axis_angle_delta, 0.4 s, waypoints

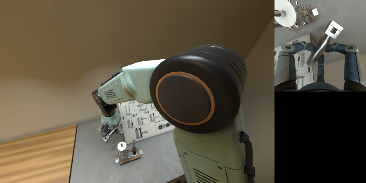R 391 211 1004, -3 -1 -100, 80 60 -3, 27, tips 0 -24 133, 16 12 131, -16 12 131. Base. Camera 54 184 1534, 74 -24 -63, -30 -95 0

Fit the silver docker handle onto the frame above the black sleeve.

position: -4.7 -7.3 4.0; rotation: -0.04 0.08 -1.00 23.6; gripper: 2.5; thumb: 0.0 0.3 -0.1; index: 0.0 -0.2 -0.1; middle: -0.1 -0.2 0.0
base: 0.0 0.0 0.0
